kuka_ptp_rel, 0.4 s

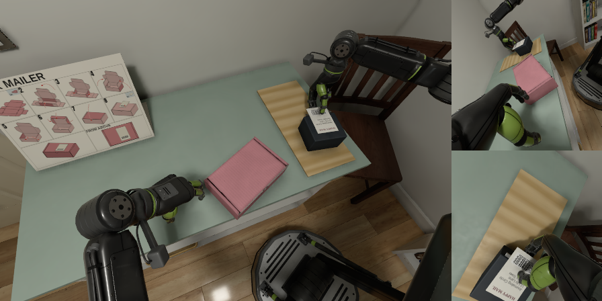R joints 54 55 -53 77 75 -96 51, 455 -361 890, -57 41 -71, 58 -41 -70, 30, tips 15 26 123, 23 70 125, 6 71 124, -10 40 66, -22 39 59. L joints 60 43 -52 79 98 -84 -64, 510 213 945, 0 1 -100, 1 100 1, 73, tips 15 -3 125, 24 -91 126, 7 -91 125, -10 -40 66, -22 -39 60. Torso joints 452. Base. Camera 344 233 1471, 35 -35 -87, -71 -71 0

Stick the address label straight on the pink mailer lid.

R: PTP_REL {A1 0.78, A2 0.07, A3 0.24, A4 0.01, A5 0.20, A6 -0.98, A7 -0.02}
R: GRIP(22.1)
R: SET_thumb({thumb_x 0.2, thumb_y 4.1, thumb_z -0.3})
R: SET_index({index_x -0.2, index_y -4.8, index_z -0.4})
R: SET_middle({middle_x 0.0, middle_y -3.2, middle_z -0.2})
R: SET_ring({ring_x -0.9, ring_y 0.7, ring_z -0.4})
R: SET_little({little_x 0.9, little_y 0.0, little_z 0.1})
L: GRIP(73.1)
